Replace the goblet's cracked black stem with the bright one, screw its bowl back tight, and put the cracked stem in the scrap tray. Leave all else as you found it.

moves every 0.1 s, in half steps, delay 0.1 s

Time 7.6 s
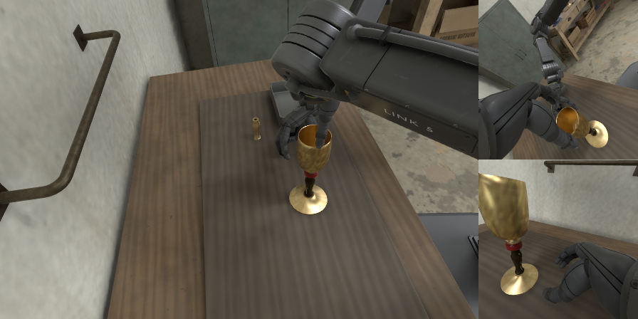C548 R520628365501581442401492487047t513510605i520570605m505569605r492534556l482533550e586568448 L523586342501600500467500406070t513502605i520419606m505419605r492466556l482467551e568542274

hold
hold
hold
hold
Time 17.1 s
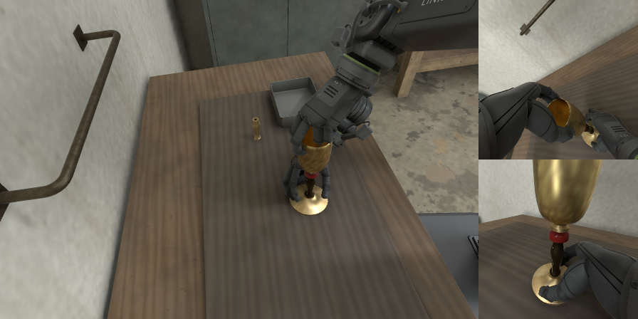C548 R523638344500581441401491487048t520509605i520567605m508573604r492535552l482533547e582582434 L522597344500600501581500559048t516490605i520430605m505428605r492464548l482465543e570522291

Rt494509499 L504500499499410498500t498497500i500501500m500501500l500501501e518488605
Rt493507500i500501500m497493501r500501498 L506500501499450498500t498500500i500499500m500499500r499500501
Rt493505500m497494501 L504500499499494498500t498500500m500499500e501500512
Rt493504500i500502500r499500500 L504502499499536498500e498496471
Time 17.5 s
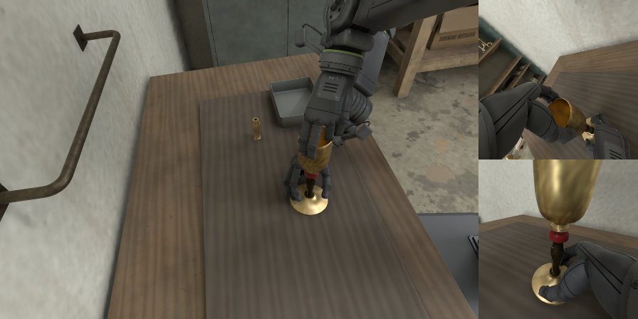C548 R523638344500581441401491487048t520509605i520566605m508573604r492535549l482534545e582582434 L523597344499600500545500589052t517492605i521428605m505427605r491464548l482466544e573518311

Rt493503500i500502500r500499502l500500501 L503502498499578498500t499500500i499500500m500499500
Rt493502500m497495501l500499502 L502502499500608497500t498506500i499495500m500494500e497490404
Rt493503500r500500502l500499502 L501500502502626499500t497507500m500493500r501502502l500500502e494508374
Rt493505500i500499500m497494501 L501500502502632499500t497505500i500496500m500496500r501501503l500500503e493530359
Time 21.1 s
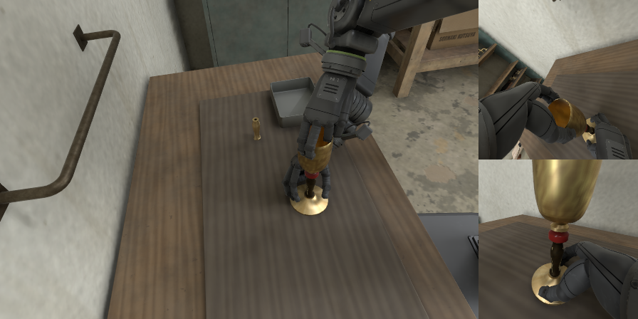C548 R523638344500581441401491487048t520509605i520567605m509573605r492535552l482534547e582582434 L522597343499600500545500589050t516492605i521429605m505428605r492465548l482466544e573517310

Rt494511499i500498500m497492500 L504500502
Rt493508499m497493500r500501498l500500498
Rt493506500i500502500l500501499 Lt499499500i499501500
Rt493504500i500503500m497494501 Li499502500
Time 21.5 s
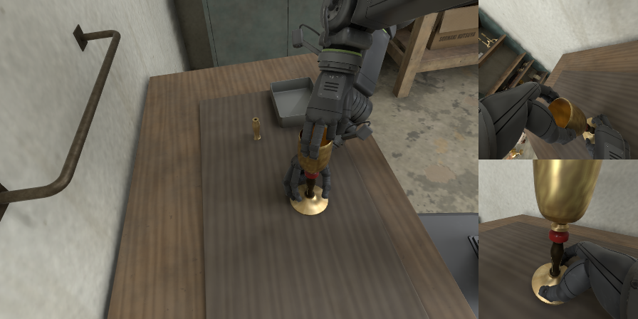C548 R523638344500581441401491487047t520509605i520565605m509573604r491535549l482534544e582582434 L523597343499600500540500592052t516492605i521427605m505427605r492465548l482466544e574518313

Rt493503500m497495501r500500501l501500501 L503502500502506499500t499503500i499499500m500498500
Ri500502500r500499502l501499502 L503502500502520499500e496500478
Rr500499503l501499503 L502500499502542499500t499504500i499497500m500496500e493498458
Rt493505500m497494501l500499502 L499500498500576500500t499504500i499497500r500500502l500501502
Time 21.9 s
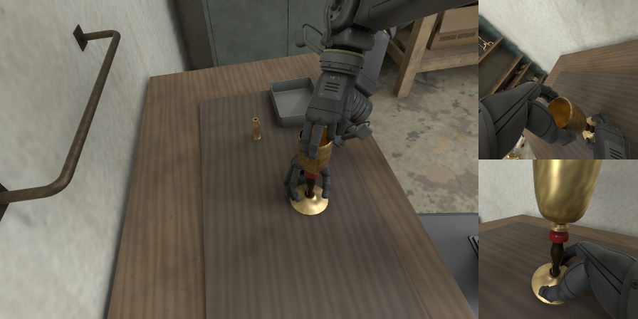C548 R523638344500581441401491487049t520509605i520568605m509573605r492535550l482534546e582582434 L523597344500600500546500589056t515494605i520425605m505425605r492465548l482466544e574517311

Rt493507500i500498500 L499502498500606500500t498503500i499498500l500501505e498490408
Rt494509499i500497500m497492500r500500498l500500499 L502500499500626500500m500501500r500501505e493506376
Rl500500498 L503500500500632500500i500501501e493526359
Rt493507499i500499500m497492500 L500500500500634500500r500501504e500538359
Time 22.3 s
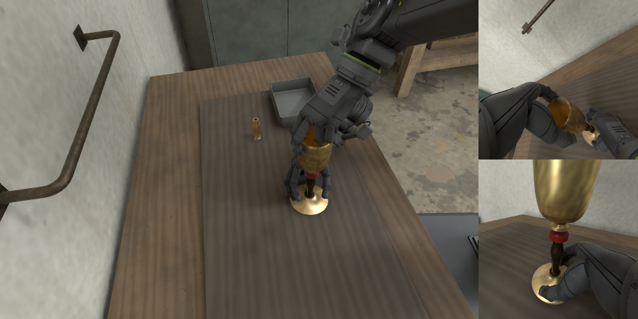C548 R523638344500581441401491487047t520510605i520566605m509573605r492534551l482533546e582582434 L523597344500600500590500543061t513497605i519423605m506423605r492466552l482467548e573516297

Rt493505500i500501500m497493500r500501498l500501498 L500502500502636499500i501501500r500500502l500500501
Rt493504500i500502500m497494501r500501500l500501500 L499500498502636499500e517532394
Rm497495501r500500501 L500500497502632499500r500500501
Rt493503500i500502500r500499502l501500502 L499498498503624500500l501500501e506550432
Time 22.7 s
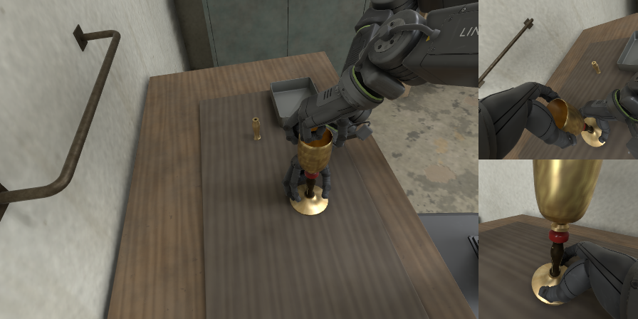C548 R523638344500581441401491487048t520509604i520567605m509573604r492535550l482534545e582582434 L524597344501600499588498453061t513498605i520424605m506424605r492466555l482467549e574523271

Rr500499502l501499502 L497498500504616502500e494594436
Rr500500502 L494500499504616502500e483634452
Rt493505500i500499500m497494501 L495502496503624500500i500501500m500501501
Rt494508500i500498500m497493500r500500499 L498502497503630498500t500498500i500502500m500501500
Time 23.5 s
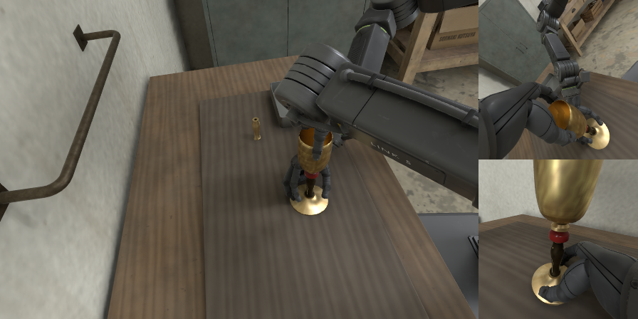C548 R523638344500581441401491487047t520509604i520565605m509573604r492535550l482534545e582582434 L523597343500600501469501405055t514496605i520428605m505428605r492466555l482467550e567552272

Rt493504500 L501502502499490498500t499479498i499509500m500508499r500500497l500500498
Rt493503500i500502500m497495501r500500501l500500501 L500502500497446500500t500468495i499514499m499513498l501500498e517482459
Rr500499502l500500502 L498502501498408501500l501500498
Rt493504500 L498500501498384501500t502467493i499514498m499515497r500500498l501499498e532442437
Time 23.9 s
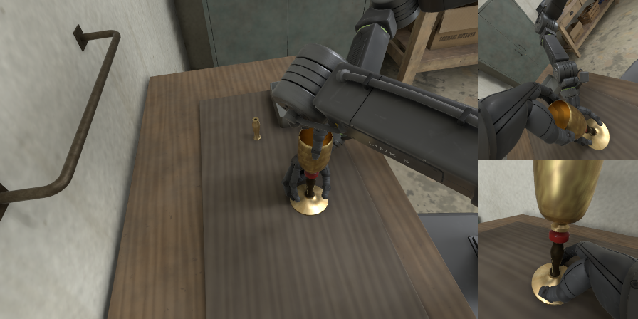C548 R523638344500581441401491487049t520509604i520567605m509573604r492535550l482534546e582582434 L523597343500600499491499400048t513492605i520432605m505431605r492466553l483468548e569549268

Rt493506500i500499500m497494501 L498500501500376500500t502469493r500500498l500500498
Rt494508499i500498499m497492500r500500499l501500499 L500502503503378500500t502471494m500514497r500500498l500500498e524400489
Rt494509499i500497500r500501498 L501502502503382500500t502474495i499512498m500513497r500500498l500500498e514414512
Ri500499500l500501498 L503502500503384500500t501480497i499509499m500509498r500500498e504444525
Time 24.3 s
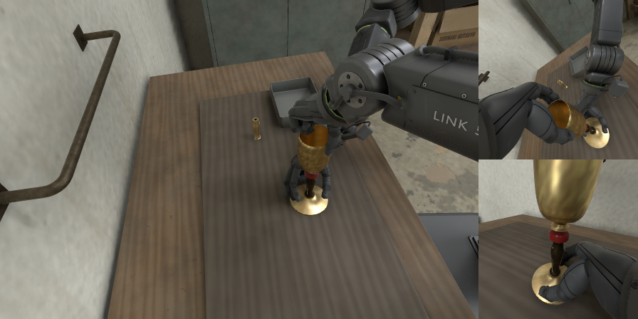C548 R523638344500581441401491487048t520509604i520566605m509573604r492535550l482534546e582582434 L523597344500600499561500421048t513492605i520432605m505430605r492466550l482467545e574534264

Rt493507500m497493500 L500502500502378499500t502486498i499506499m500507499r500500498l500499498
Rt493505500i500502500 L499500498502370499500t503491500i499505500m500506500r500499498
Rt493504500m497494501r500500501l500499501 L499500498500364500500t504494500i499505500m500506500e476474587
Rt493503500i500502500m497495501r500499502l501499502 L500502500500362500500l500499500e481456616
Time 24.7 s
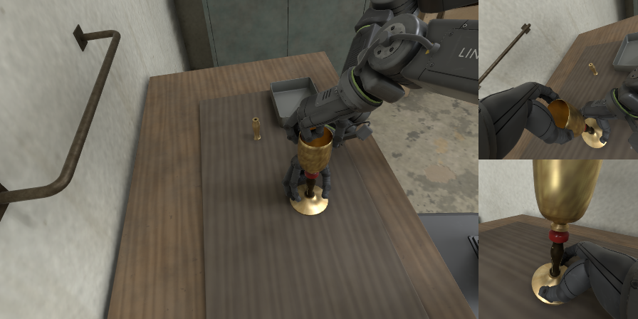C548 R523638344500581441401491487048t520509604i520566605m509573604r492535549l482535544e582582434 L523597344501600501597499475049t513491605i520429605m505428605r492466548l482466544e573530269

L502502499498362501500t502489499i499510499m500510498r499499500e487450637
Rt493505500m497494501 L502502499497364500500t501481497i498514498m500514497e499450650
Rt494507500i500499500 L503502498496366498500t501473494i498518497m500518496e511456658
Rt494509499i500498500m497493500r499501499l500500499 L504500499497374500500t500481497i499512499m500512498e518472648
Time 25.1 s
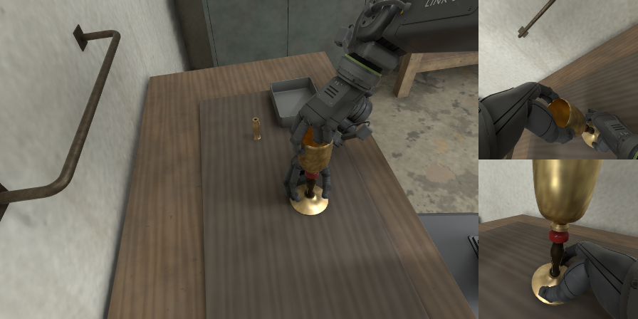C548 R523638344500581441401491487049t520509604i520567605m509573604r492534551l482534546e582582434 L522597343500600501577499563048t516491605i520431605m505430605r491465548l482465544e571520297

Rr500501498 L506500501499404498500t499495500i500503500m500503500e517488611
Rl500500498 L506500501499442498500t499500500i500499500m500499500e514496570
Rt493507500l500501499 L506500501500486497500t499501500i500499500m500498500e503500520
Rt493505500i500501500m496494501 L506500501499526498500t499499500m499500500e497500480
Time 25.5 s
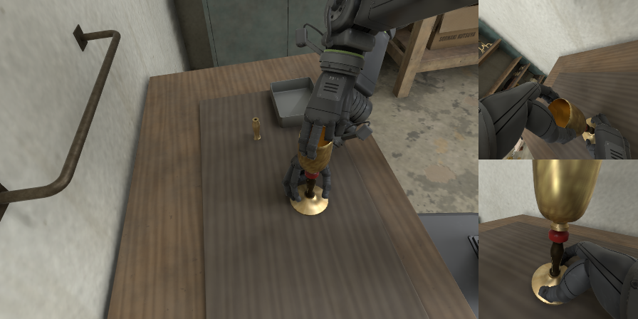C548 R523638344500581441401491487048t520509604i520566605m509573604r492535549l482534545e582582434 L523597343499600500545500590052t516492605i521428605m506427605r491465548l482465544e573517311

Rt493504500i500502500r499500501l500500501 L503500500499570498500t499500500i499500500m499500500
Rt493503500m496495501l500499502 L502502499500604500500t499504500i499497500m500496500e498488413
Rr500499502 L501500502502624499500t499505500i499496500m500495500e493504379
Rr500499502 L501502502502632499500t500504500i500496500m501495500e494522361
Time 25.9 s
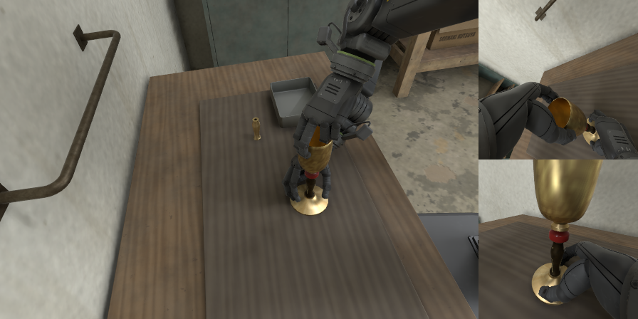C548 R523638344500581441401491487049t520509604i520567605m508573604r491535551l482534546e582582434 L523597344500600500584500554058t515495605i520425605m505424605r491465548l482465544e573516297

Rt493506500i500499500m497493500 L500500500500634500500i500499500m500499500e498538360
Rr500500499 L499500498500634500500t499501500m500502500r500501503l500500502
Rt494508500i500498500m497493500r500501498l501501499 L499500498500634500500t498501500m500502500l500500503
L500502497502634499500l500501503e515530415
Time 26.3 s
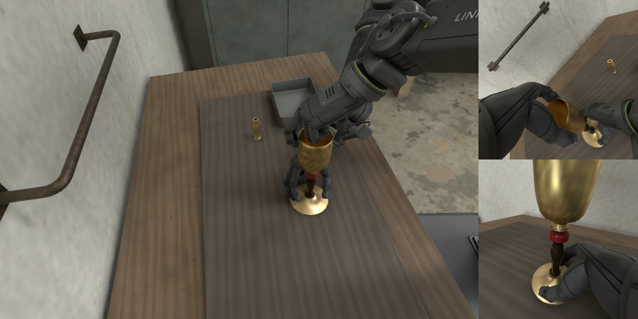C548 R523638344500581441401491487048t520509604i520566605m509573604r492534551l482534546e582582434 L523597344501600499597499474061t514497605i520423605m505424605r491465550l482466545e573522275

Rr500501498l500501498 L499500498503626500500r500500502l500500502e507548431
Rt493506500i500501500r500500499l500500499 L496498501504616502500l501502503e495588438
Rt493505500m497494501 L494500499503614500500r500500502e485632448
Rt493503500i500502500r500500501l500499501 L495502496502622499500i500502500m500501500r500501503l501501502
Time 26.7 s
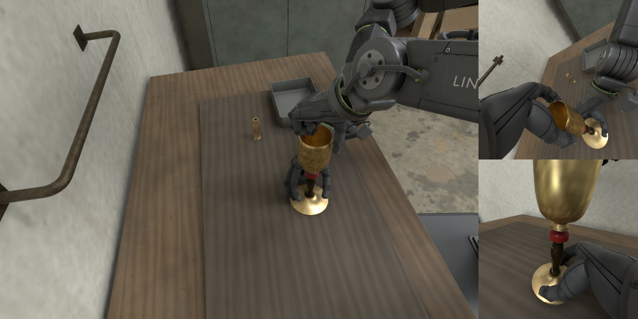C548 R523638344500581441401491487048t520510605i520566605m509573604r492535549l482534545e582582434 L523597344499600499560499420061t513498605i520423605m505424605r491466552l482467548e574529266

Rr500499502l500499502 L498502494503628498500l500500501
Rt493505500 L500502500503632498500t500491500i500505500m500505500r500500501
Rt494508499i500498500m497493500l501500500 L502500503504612499500t499498500i500503500m500503500r500500501
Rt494511499i500497500m497491500r500501498l501501498 L502500503503580498500t499497499i500504500m500504500e479520561
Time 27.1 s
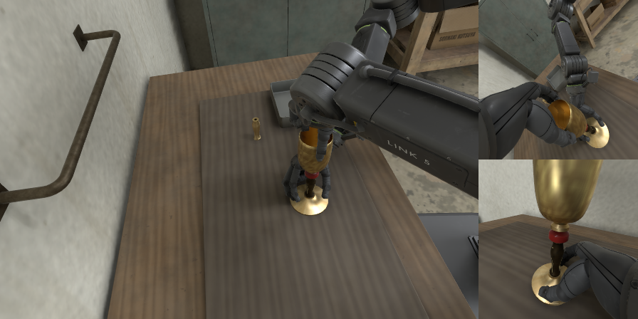C548 R523638344500581441401491487049t520509605i520567605m509573605r492534551l482533547e582582434 L523597343499600499487499401055t514495605i520427605m505427605r491466555l482467550e570549267

Rt494512499i500496500r500500498 L501500502502534499500t499498500m500501500
Rt494510499i500499500m497492500r500500498 L500500500500492500500t500487499i500506500m500505499r500500499l500500499
Rt493508499i500501500m497493500r500501498l500501499 L498500501498448501500t500475497i499511499m500510498r500500497l501500498e515482461
Rt493506500i500502500r500501499 L498500501498410501500t501469495i499513499m500513498
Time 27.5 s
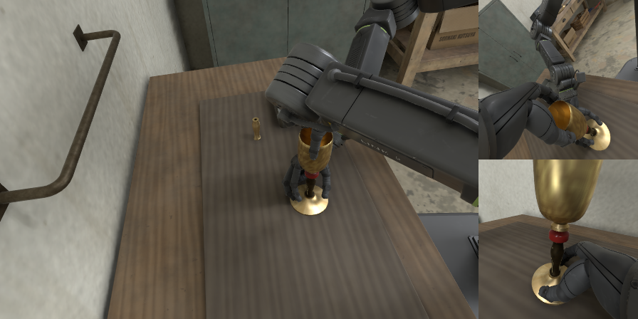C548 R523638344500581441401491487047t520509604i520564605m509573604r492534549l482534544e582582434 L523597343500600501470500404051t513494604i520431605m505430605r491466555l482467549e567551273

Rt493505500i500503500m497494501r500500501l500500501 L500500500500388500500t502470495r500500498l501499498e531444438
Rt493504500m497495501r500499502l500499502 L500500500500378500500t502469494i499515498m500514497r500500498l501500498
Rt493503500i500502500r500499503l500499503 L501500502502378499500t501474495i499513498m500512497r500500498
L501500502502382499500t501479497i499511499m500511498r500500498l500500498
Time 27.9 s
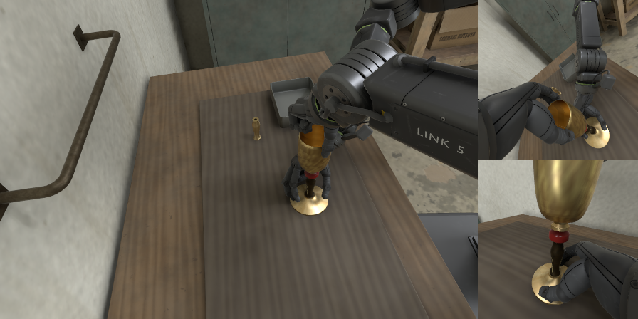C548 R523638344500581441401491487049t520509604i520568605m509573604r492534550l482534546e582582434 L523597344500600499545499411048t512492605i521432605m506430605r492467551l483467546e573538263

Rt493506500i500499500m497494501 L501502502503386500500t502484498i498508499m499508499r500500498l500500498e504442525
Rt494508500i500498500m497493501r500501499l500500499 L500500500500380500500t503488499i499506499m499507499r500500498
Rt494510499i500497500m497492500r500501498l500500498 L500500500500370500500t504492500i499505500m500506500r500499498l500499498
L499500498500364500500t504493500i499507500e476476584
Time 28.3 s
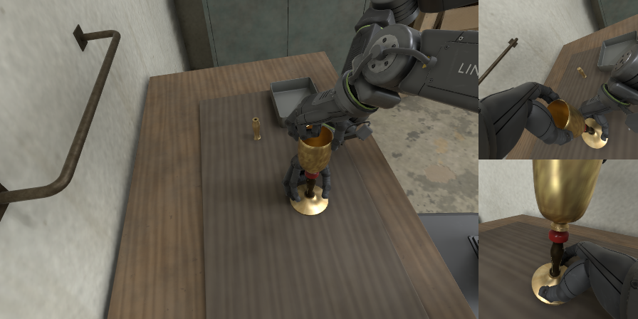C548 R523638344500581441401491487048t520509605i520567605m509573605r492535551l482534546e582582434 L523597344501600500589499454049t511491604i520430605m505429605r492467549l482467545e573531266

Rt493508499i500499500m497493500r500500498l500501498 L500500500498362501500t504489499i499510499m500510498e480460611
Rt493506500i500501500 L502502499498362501500t503482498i498514499m500514498r500499499l500499499e487450634
Rt493505500i500502500m497494501r499500500l501500500 L503502500496364501500t502477496i498517498m500516497e498450648
Rt493504500m497495501r500500502l501499501 L504502499497366500500e511454658
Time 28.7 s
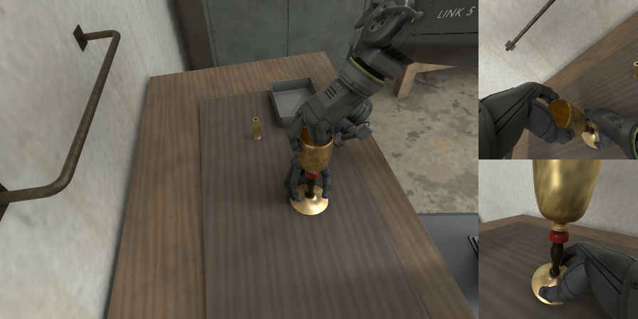C548 R523638344500581441401491487048t520509604i520566605m509573604r492535549l482535544e582582434 L522597343500600502589499545048t514491605i520430605m505429605r492465548l482465543e570522289

Ri500502500l501499502 L504500499496372498500t501483498i499512499m500511498e518470651
Rr500500502l500499502 L503500500497400500500t499495500i499504500m500504500e520484618
Rt493505500 L504500502499436498500t498501500i500499500m500499500e514496580
Rt493508500i500498500m497493501 L504500502500468500500
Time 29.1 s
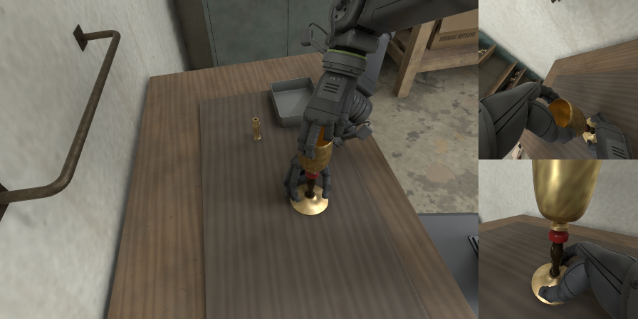C548 R523638344500580441401491487049t520509604i520568605m509573604r492535551l482533547e582582434 L523597343499600500545500589050t516492605i521429605m506428605r492465548l482465543e573517310

Rt494509499m497493500r500500499l500501499
Rt494510499r500500498l501501498
Rt494509499 Lt498498500i499501500r500501508l501502507
Rt493506500r500501498l500500499 Lt498491499i499505500m500504500r500501507l501502506
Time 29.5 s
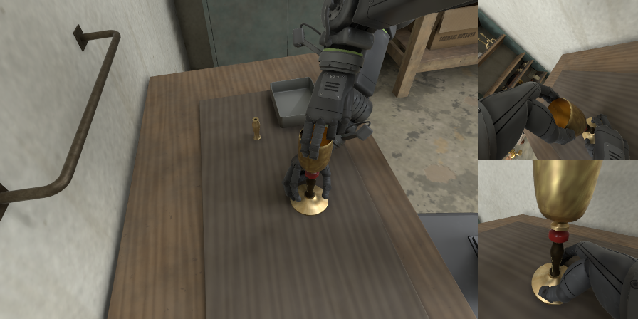C548 R523638344500581441401491487048t520509604i520566605m509573604r492535550l482534545e582582434 L523597343499600500540500592052t514492605i521427605m506427605r492466549l482466544e574517312

Rt493504500i500502500m497494501r499500500 L503500500500502497500t499488499i499506500m500506500r500500502l500501502
Rr500500501l500500501 L503502500499516498500t499493500i499504500m500504500r500500501l500500501e496502485
Rt493503500m497495501r500499502l500500502 L502502499499536498500t499500500i499501500m500501500r500500501l500500501e493502465
Rt493504500r500499502 L502500499499570498500t499507500i499497500m500497500
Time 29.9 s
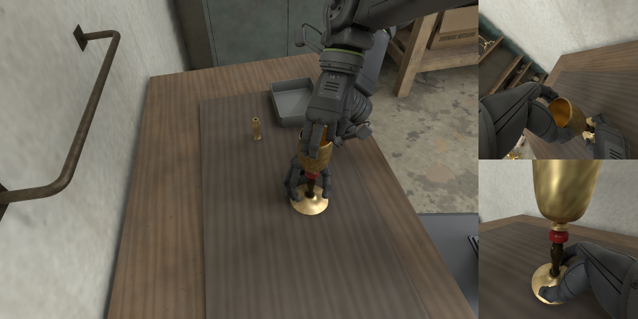C548 R523638344500581441401491487049t520509604i520567605m509573604r492535550l482534545e582582434 L523597344499600500545500589050t514490605i521427605m506427605r492466553l482467548e574517312

Rt493506500i500499500m496494501r500500501 L502502499500600497500t498508500i499497500r500500502l500500502e498486416
Rt493508500i500498500m496493500l501500500 L501500502502624499500t498507500i500497500m500497500e493504379
Rr500501498l501500499 L500500500502632499500t499503500i500499500e492520362
Rl500500498 L500500500501634502500e497538356
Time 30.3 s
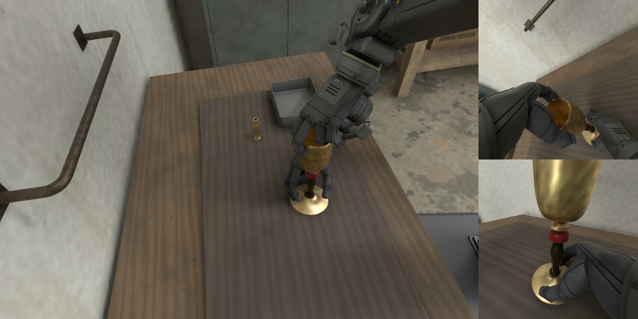C548 R523638344500581441401491487048t520509605i520566605m509573605r492535551l482534546e582582434 L523597344501600500588500547061t512498605i520424605m506424605r492466555l482467550e573516298

Rt493506500 L499500498501636502500t500499500
Rt493505500i500501500m497494501 L500502497501636502500
Rt493504500i500502500m497495501r500500501l501500501 L500500497500634500500
Rt493503500r500499502 L499500498501626502500
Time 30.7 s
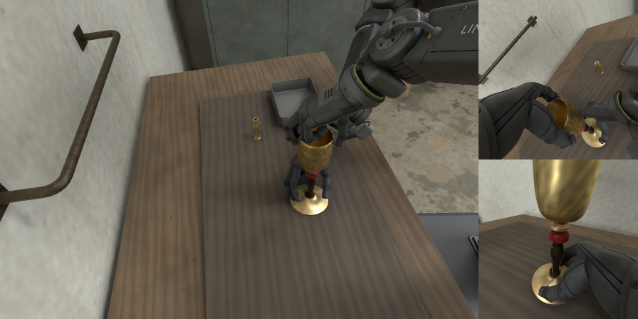C548 R523638344500581441401491487048t520509605i520567605m508573605r492535550l482534545e582582434 L524597344501600499590499457061t512498605i520424605m506424605r492466556l482467550e574523271

Rt493505500m497494501 L496498501503616500500e496582440
Rt494509499i500498500m497492500r499500500 L493498500503616500500e485628451
Rt494511499i500497500r500501498l500500499 L495500496502622499500
Ri500497500m497491500l500500498 L498502494502630499500t500501500
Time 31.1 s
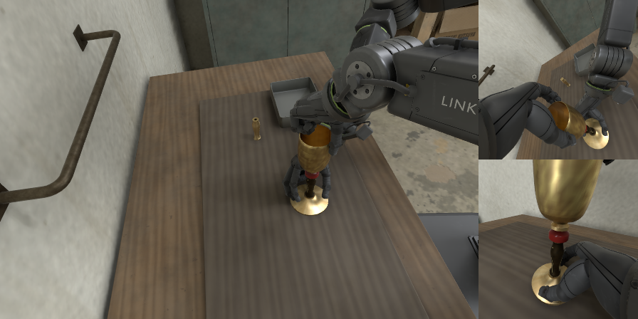C548 R523638344500581441401491487048t520509605i520567605m509573605r491535551l482534546e582582434 L523597344500600498547499412061t512498605i520424605m506424605r492466556l482467550e573534264

Rt494509499i500499500m497492500r500501498 L500502497503632498500t501493500i500504500m500504500r500500499l500500499
Rt493507499i500501500m497493500l500501499 L501500502504614499500t500499500i500502500m500502500r499500500l501500500
Rt493505500i500502500m497494501 L502500503504582499500t500497500i500505500m500505500l501500500e475524562
Rt493504500i500503500r500499501l500500501 L501500502502538499500t500502500i500505500m500505500l500500501
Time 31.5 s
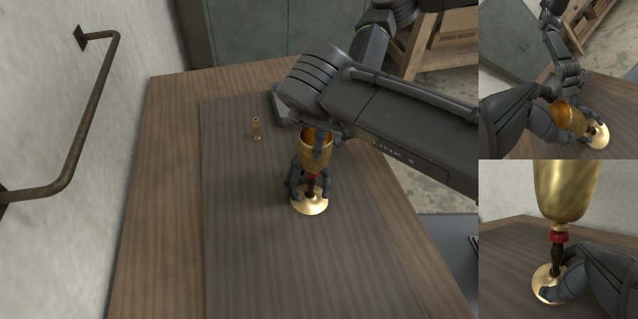C548 R523638344500581441401491487048t520509604i520566605m508573604r491536549l482535544e582582434 L523597343500600500470500405057t513496605i520427605m506426605r491466555l483467550e567552272

Rt493504500m497495501r500499502l501499502 L500500500500498500500
Rt493503500r500499503l501499503 L500500500498454501500t500493500i500502500r500500499l500500499e513482465
Rt493505500 L499502498498414501500t500481499i499506500m499506499r501500498l500500498
Rt494507500i500498500m497494500l500500501 L499502498500388500500t502470496i499511499m499511497r501500497l501500498e529446440
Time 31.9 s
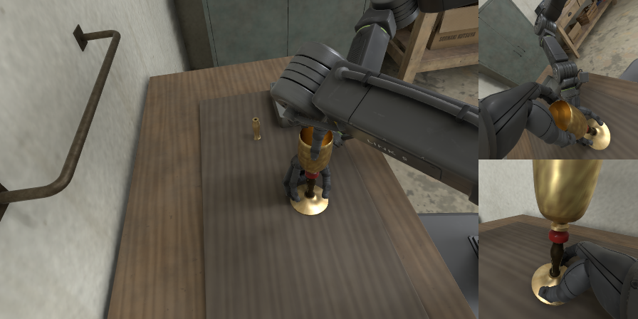C548 R523638344500581441401491487049t520508604i520568605m508572604r492535552l482534547e582582434 L523597343499600499488499401051t512495605i520431605m505430605r491466555l482467549e569549268

Rt494509499m497493500r500500498l500500499 L500500500502374499500t503470495i499512499m499512497l501500498
Rt494510499i500497500l500500498 L501500502503374500500t503469493i499516497m500516496r500500498l501499498e525392490
Rt494509500i500499500 L501500502503378500500r500500498l501500498e518398514
Rt493507500i500501500m497493501r500501498l500501499 L503500500503384500500t504471494r500500498l500500498e507434525
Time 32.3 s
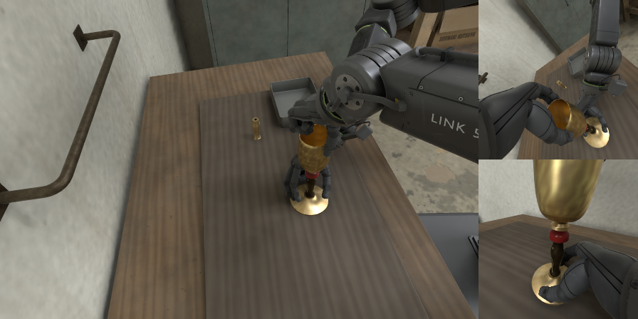C548 R523638344500581441401491487048t520509604i520565605m509573604r492534550l482534545e582582434 L523597343500600499560499420048t510492604i520432605m505431605r492466552l483467547e574533264

Rt493505500m497494501r500501500 L501500502503378500500t505474495i499514498m500513497r500500498l500500498
Rt493504500i500502500m497495501r500500501l500500501 L501500502501372502500t505481498i499510499m500511498r500500498l500500498
Rt493503500r500499502 L500500500500366503500t505487499i499508499m500508499r500500498e476478584
Rt493504500r500499502l501499502 L501500502498364501500t504491500i499506500m500507500r500500498l500499498e477470608
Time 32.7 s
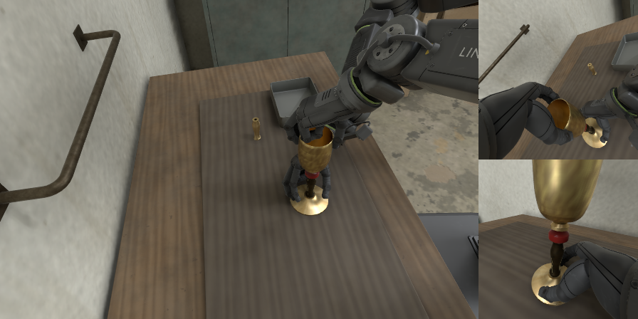C548 R523638344500581441401491487049t520509605i520567605m509573604r492535550l482534545e582582434 L523597343501600500596499473049t511492604i520430605m505429605r492466550l482467545e573529269

Rt493507500i500499500m497494501r500500501 L501500502498362501500t503494500i499505500m500506500r499499498e486456632
Rt494510499i500498500m497493500r500501499l500500499 L503500500498362501500i499507500m500507499e499448650
Rt494511499i500497500m497492500r500500498 L502500499497364500500t501489499i499511499m500511498r499499500l500499500e510456654
Rt494510499i500498500r500500498 L503500500497372500500i499510499m500510498r500499500e517472646
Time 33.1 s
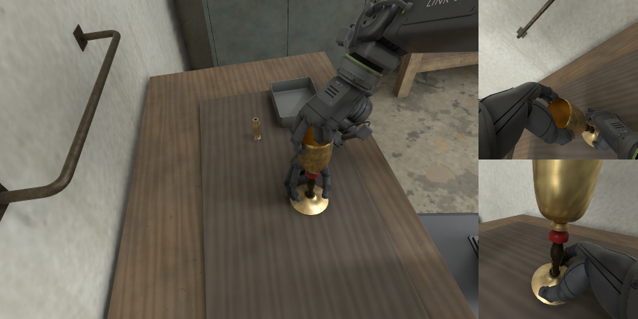C548 R523638344500581441401491487048t520509605i520566605m509573604r492535551l482534546e582582434 L523597343500600501584499554050t513492605i520429605m505429605r491466548l482466543e570522289

Rt493508500i500501500m497493501r500501498l500501498 L501498502498402501500t499496500i500503500m500503500e519484617
Rt493506500m497494501l500501499 L502498503498438501500t499500500i500499500m500499500r500501500l500501500e515492579
Rt493505500i500502500r500500501l501500500 L503500500498484501500t499501500i500498500m500498500r500501500e505498526
Rt493504500i500502500m497495501l501499502 L502500499500522500500i499500500e497500482
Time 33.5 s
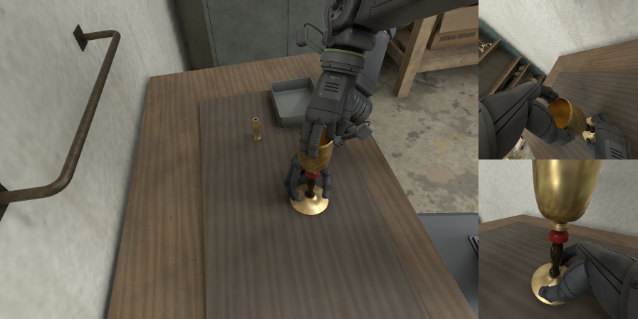C548 R523638344500581441401491487048t520509605i520566605m509573605r492536549l482535544e582582434 L523597343500600501544500590052t513492605i521428605m505427605r492466548l482466544e573517310

Rr500499502 L499500498500566500500t500502500i499500500
Rt493505500m497494500 L499500498500600500500t500505500i499497500m500497500e499486417
Rt493508499i500498500m497493500 L500500500500624500500m500496500e494504381
Rt494511499i500497500m497492500r500501499l500501499 L501500502500632500500t500503500i500497500e493520364
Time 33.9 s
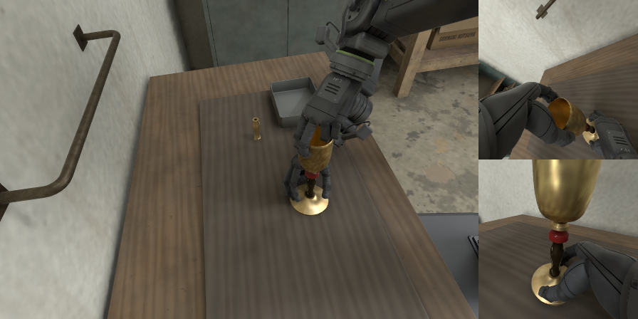C548 R523638344500581441401491487048t520509605i520567605m509573605r492535551l482533546e582582434 L523597344500600500583500556059t513496605i520424605m505424605r492466548l482466544e573516298

Rr500500498 L500500500500634500500i500499500m500499500r500500503l500500501e497538358
Rt493509499i500499500r500500498l500500498 L499500498501636502500m500501500r500501503l501501504
Rt493507500i500501500m497493500r500501498l500500499 L500502497501636502500i500501500r500500506
Rt493505500i500502500m497494501r500501500 L500502497502634499500l500500502
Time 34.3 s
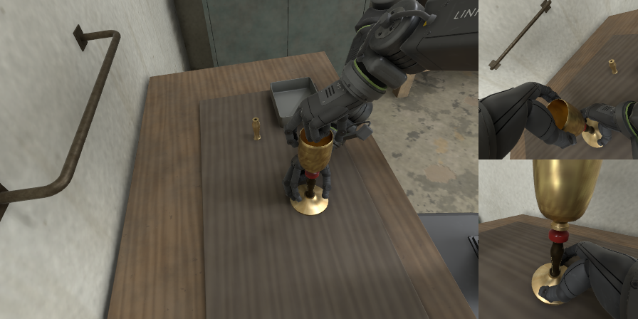C548 R523638344500581441401491487047t520509604i520565605m509573604r492535549l482534544e582582434 L523597344500600500599500486061t513497605i520423605m505423605r492467551l482467546e573520280

Rt493504500r500500501l500500501 L499500498502626499500l500500501
Ri500502500m497495501r500499502l500500502 L496498501503616500500r500500502l500500501e498580438
Rt493503500r500499503l500499502 L494498499504614502500l501501502e485626451
Rl501499502 L495502496503622500500l500500501
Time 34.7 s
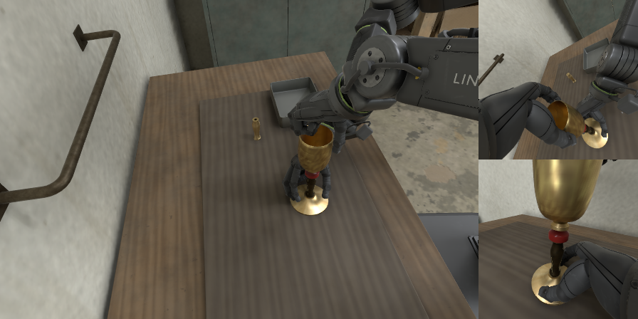C548 R523638344500581441401491487049t520509605i520567605m509573605r492535550l482534545e582582434 L524597344500600498562499421061t513497605i520424605m505424605r492466555l482467548e574528266

Rt493506500m497494500 L498502494502630499500t500498500i500502500m500501500l500500502
Rt494509499i500498500m497493500r500500499l500501500 L500502497503632498500t500488500i500507500m500506499r500500499l500499500
Rt494511499i500497500m497492500r500500498l500501498 L501500502504614499500t500496500i500505500m500505500r500499500l500500501
Rt494512499i500497500 L502500503504582499500t500497500i500502500m500502500e476524561
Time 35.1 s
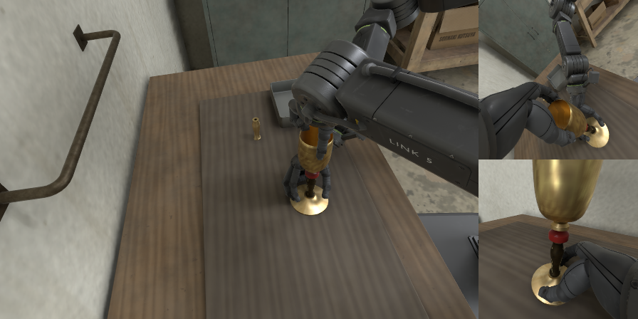C548 R523638344500581441401491487048t520509604i520567605m509573604r492534551l482534547e582582434 L523597343500600499489499401053t513493605i520428605m505427605r492466555l482467549e570548266

Rt494510499i500499500r499500498 L501500502502538499500t499489499i500504500m500504500r500500499l500500499
Rt493508500i500501500m497493501l500501498 L500502503500498500500t500476497i499510500m500509499r500500497l501500498
Rt493506500i500502500m497494501r500501499l500500499 L498502501497454500500t500469495i499513499m500512498e513484467
Rt493505500i500502500m497495501r500501500l500500501 L498500501497414500500r500500498l501499498
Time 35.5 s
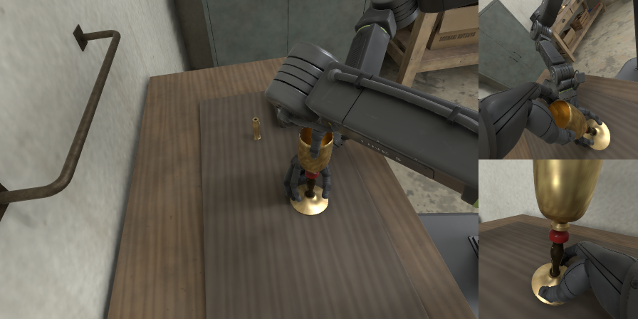C548 R523638344500581441401491487048t520509605i520566605m509573605r491535549l482535544e582582434 L523597343500600500474500403048t514492605i520432605m505431605r492466553l482467548e568551271

Rt493504500i500502500r500500502 L498502501500386500500t501469493i499514498m500514497r500500498l501500498e529442440
Rt493503500l500499502 L498500501501374502500t501472494i499513498m500513497r500500498l500500498
Rr500499502l501499502 L500500503503374500500t500475495i499512498m499511498r500500498l500500498e527392486
Rt493506500i500499500m497494500 L501502502502380499500t500479497i499510499m499509499r500500498l500500498
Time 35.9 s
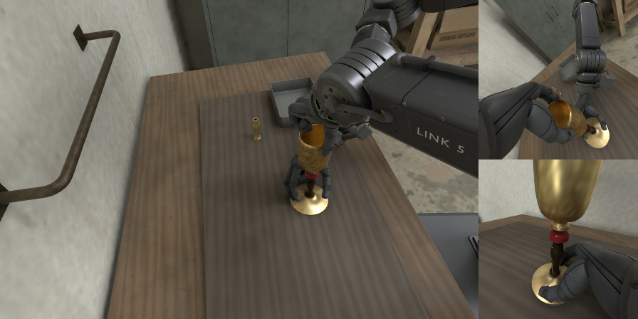C548 R523638344500581441401491487049t520509605i520567605m509573605r492535551l482533546e582582434 L523597344499600499545499411047t514492605i520432605m505431605r492466551l482467546e573538263

Rt493508500m497493500 L503502500502384499500t500484498i499507499m500507499r500500498e505438526
Rt494509499i500498500r500501498l500501499 L499502498502378499500t501488499i499505500m500505500r500500498l500499498
Rm497492500l500500498 L499500498501370502500t503492500i499504500m500505500r500499498l500499499
Rl500500498 L499500498501364502500t504494500m500505500e477480581
